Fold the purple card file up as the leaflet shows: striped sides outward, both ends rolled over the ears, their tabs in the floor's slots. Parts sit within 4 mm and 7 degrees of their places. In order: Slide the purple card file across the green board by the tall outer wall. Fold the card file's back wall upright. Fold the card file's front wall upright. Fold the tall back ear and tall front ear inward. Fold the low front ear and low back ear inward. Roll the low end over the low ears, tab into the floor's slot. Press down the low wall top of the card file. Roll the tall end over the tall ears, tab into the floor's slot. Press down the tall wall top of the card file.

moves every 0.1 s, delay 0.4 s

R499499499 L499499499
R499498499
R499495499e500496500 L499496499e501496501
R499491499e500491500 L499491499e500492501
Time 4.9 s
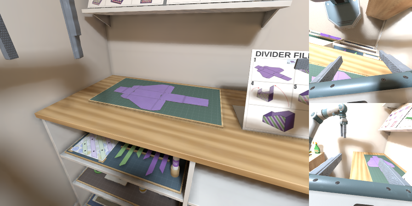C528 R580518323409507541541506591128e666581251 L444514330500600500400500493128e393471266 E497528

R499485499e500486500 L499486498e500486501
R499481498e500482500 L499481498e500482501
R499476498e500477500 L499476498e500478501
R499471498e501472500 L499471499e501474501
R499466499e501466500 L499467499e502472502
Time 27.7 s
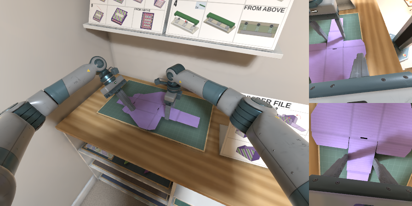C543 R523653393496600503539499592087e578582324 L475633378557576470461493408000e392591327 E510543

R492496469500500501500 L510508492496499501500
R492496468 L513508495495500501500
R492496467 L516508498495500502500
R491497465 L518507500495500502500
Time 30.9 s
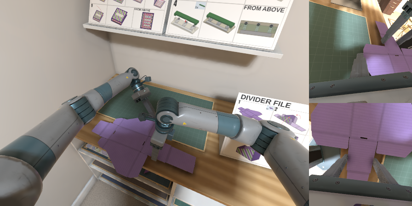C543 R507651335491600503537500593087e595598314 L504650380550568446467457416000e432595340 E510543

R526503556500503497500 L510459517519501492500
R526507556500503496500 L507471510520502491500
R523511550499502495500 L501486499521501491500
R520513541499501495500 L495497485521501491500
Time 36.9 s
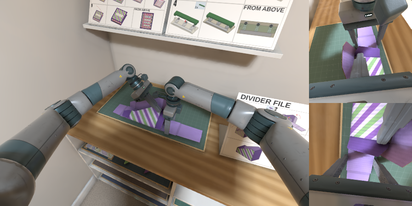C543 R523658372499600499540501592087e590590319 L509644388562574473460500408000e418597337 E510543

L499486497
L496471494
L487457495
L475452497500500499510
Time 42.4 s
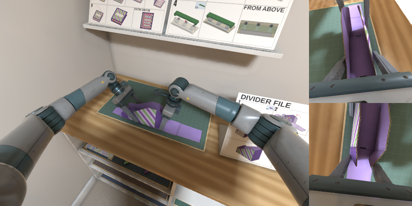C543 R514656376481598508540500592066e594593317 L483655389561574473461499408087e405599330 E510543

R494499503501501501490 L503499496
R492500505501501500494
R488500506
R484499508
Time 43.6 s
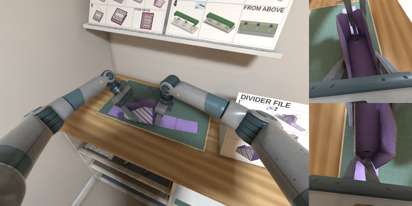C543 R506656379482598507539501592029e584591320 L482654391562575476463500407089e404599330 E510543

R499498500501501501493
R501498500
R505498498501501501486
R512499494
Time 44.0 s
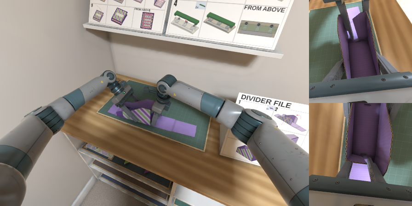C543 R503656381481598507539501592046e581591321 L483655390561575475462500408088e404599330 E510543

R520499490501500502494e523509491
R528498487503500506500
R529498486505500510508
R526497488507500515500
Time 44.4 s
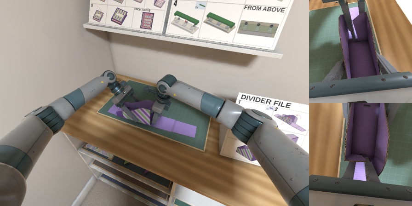C543 R503656381481598508540500592026e581591321 L483655389561575474461500408087e404599330 E510543

R518497491508500519528
R510497494509500521500
R504497497509500522523
R500497499509500522500
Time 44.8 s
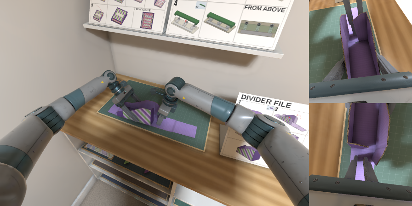C543 R510655378476597511540499592028e592595316 L483654389562574474461500408087e404599330 E510543

R497497501509500520527
R494498502508500517500
R485498506506500512506
R473499512
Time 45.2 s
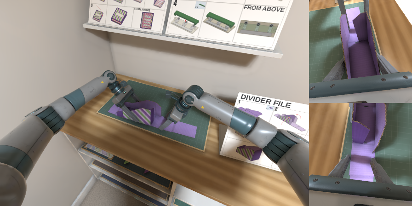C543 R514655376457588519540500592080e607602306 L483654389562574474461500408087e404599330 E510543

R462499516
R456500518
R457500518500500500493
R459500517
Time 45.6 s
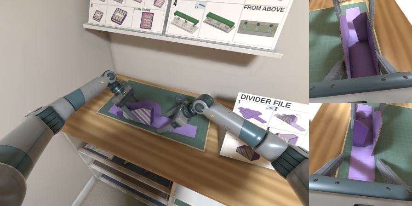C543 R512654377441576526540500592113e612610298 L483654389562574474461500408087e404599330 E510543

R468500514
R480500508
hold
hold
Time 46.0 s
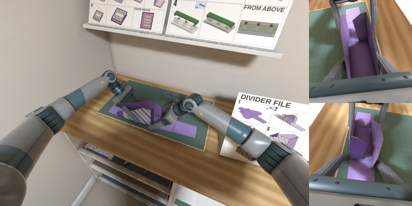C543 R500655382438574527540500592112e601611304 L483654389562574474461500408087e404599330 E510543

R500498499500500500479
hold
R500499498
hold
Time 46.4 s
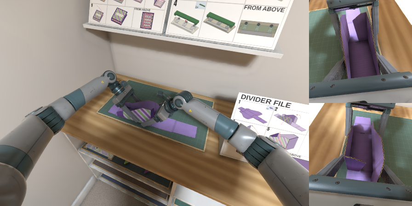C543 R491655386439574527540500592106e593610308 L484654389562574474461500408087e405599330 E510543

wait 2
L501500499500500500528
hold
L501499499
hold
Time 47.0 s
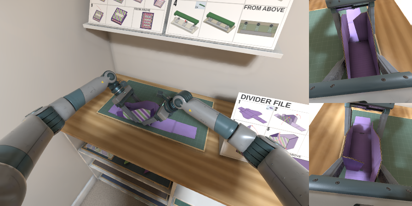C543 R492655386439575527540500592088e593610308 L483655389562574473460500408087e404599330 E510543

L495498502502500503500
L484498507504500509500
L474498512506500514500
L467498514508500518500
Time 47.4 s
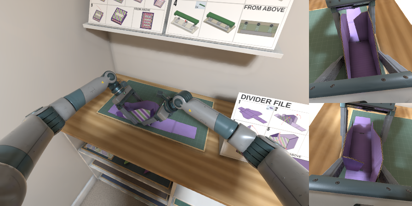C543 R491655386439574527540500592088e593610308 L483655389562574473460499408115e405599330 E510543

L466498515509500520500
L465499515509500521500
L466499515509500521500
L467500514509501521500
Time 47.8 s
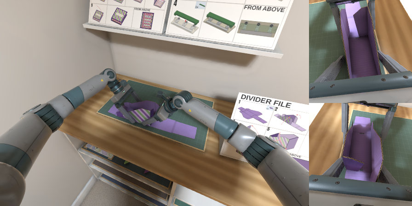C543 R491655386439574527540500592088e593610308 L478655391554580476460499408115e403597331 E510543

L471501512509501519500
L479500508507500514500
L488501504504500509493
L495500501502500505500
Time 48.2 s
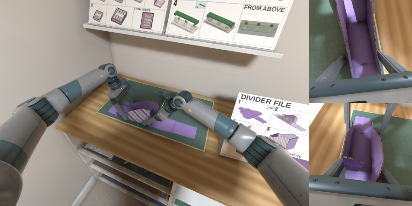C543 R491655386439574527540500592088e593610308 L467655397535592484461499408115e401590333 E510543

L499499500501500503477
L501499499
L504498499501500500480
R499499497 L505498498
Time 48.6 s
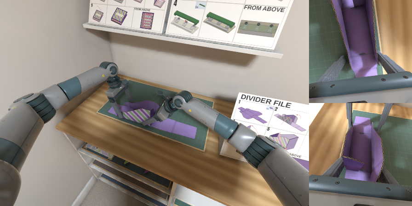C543 R491655386439574527540500592088e593610308 L460656399520597491460500408108e400587334 E510543

L507499497500500499490
L509502497499500500490
L511502496499499500490
L512502496499499500490
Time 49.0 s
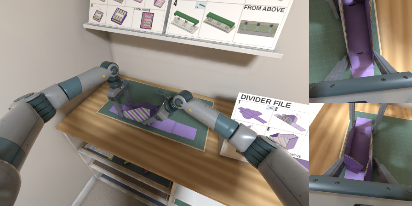C543 R492654387439574527540500591087e593610308 L460655400518598492460500408083e400586334 E510543

L513502495
L513502495
L515502494
L517502493
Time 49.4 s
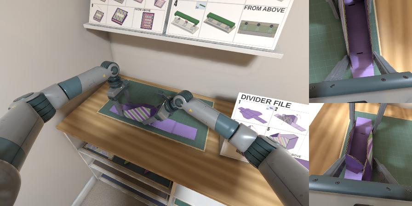C543 R492654387439574528540499591087e594610308 L460655400518598492459500409082e400586334 E510543

L522502491
R495501497499499501507 L525502489
L527503488
L527503489
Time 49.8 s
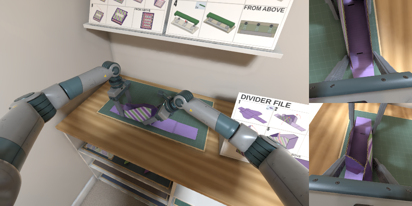C543 R493654387440575528541499591088e594609308 L462655399517598493459500409082e401586335 E510543

L519504492
L519504492
L519504492498500497500
hold
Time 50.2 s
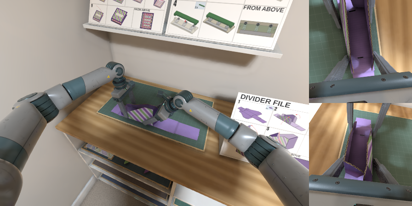C543 R492655387440575528541498591088e593610308 L467654397518598492460500408082e402587335 E510543

hold
L508504496
L502503499
L494503502
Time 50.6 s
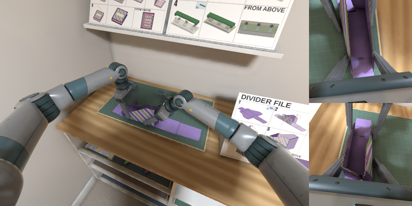C543 R493654387440575528541499591088e594609308 L470655395516598493460500408082e403587335 E510543

L485502507498500497500
L475500511498500497500
L472500512498499497500
L477500509
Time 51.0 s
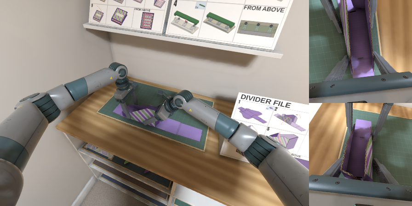C543 R493654387440575528541499591087e594609308 L471655395518598493460500408082e403587335 E510543

hold
L492501501
hold
hold
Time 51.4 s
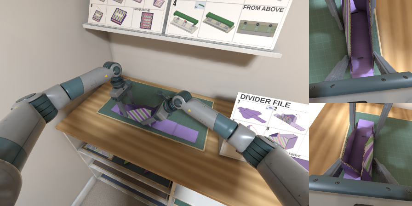C543 R490654386438574527540500592087e592610308 L465654398523597491459501409082e401587335 E510543

R503500498 L491495501497492501500
R503499497 L487489503494485499500
R505496494500501500500 L485482502491480497500
R506493489 L486478500490477497500
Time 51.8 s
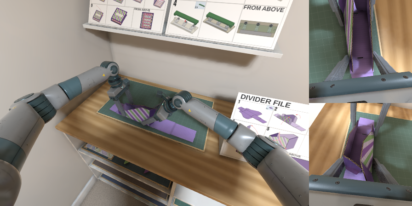C543 R490654386438574527540500592087e592610308 L463654399524597490460500409081e400587334 E510543

R507490485499502500500 L488477497489477497490
R507487482499502500500 L490477495489477497490
R508488482499503500500 L491481494488478497490
R507490484500502500500 L492485495490481497490
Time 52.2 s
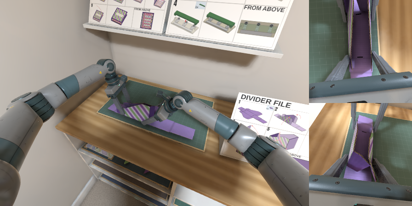C543 R491654386438574527540500592086e593610308 L460651399527595487471495404079e399586334 E510543

L495492497493487499490
L497497498497493500460
L500498498499497500460
L501498498500499500473
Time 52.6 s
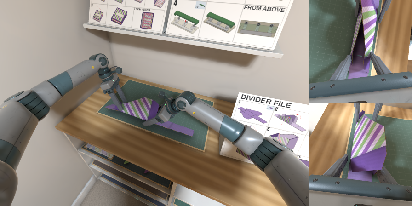C543 R494650381439574529543500590085e598610306 L457644398534592483494484402065e396584333 E510543

hold
hold
R501499498500500500524 L503488502499507501517
R502499497500500500533 L505479506498515501540
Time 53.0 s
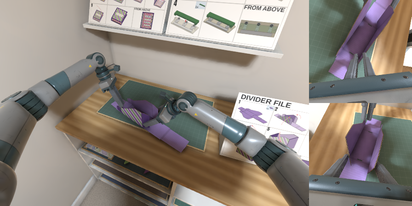C543 R494650379439574529543500590085e600610305 L456643397536591482502480402002e395583332 E510543

R505499495 L508477508500521500540
R508499493500501499500 L510484508502523497540
R509500492498502497500 L510492506504522494540
R508501491496504493500 L509496505505522492540
